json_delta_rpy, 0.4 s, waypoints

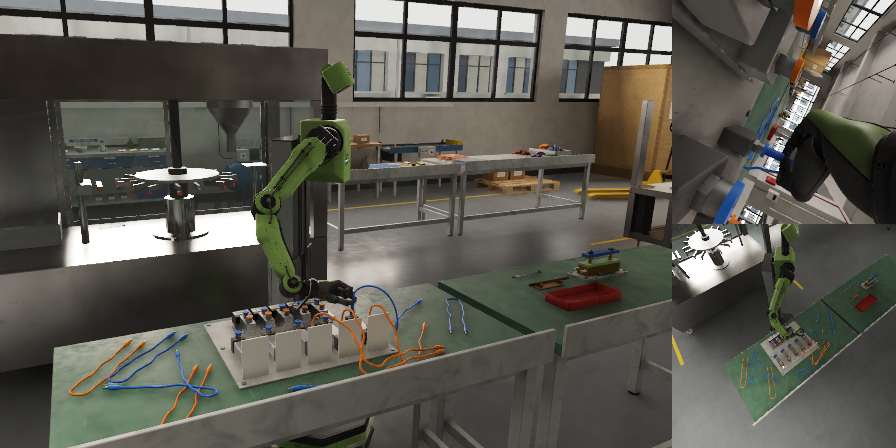R 276 -464 950, 95 -18 -24, 18 98 -1, 0, tips 16 39 107, 19 55 109, 7 45 63, -10 43 56. Base. Camera 632 -2085 1629, -25 94 -24, 97 26 1

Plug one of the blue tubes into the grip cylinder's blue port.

{"arm": {"position": {"x": -0.1, "y": -0.3, "z": -0.1}, "rotation": {"roll": -0.1, "pitch": 0.0, "yaw": -0.1}, "thumb": {"thumb_x": 2.2, "thumb_y": 0.1, "thumb_z": -2.0}, "index": {"index_x": 1.0, "index_y": 1.0, "index_z": -3.0}, "middle": {"middle_x": 0.0, "middle_y": -2.0, "middle_z": 8.1}, "ring": {"ring_x": 0.0, "ring_y": -2.0, "ring_z": 8.0}}}
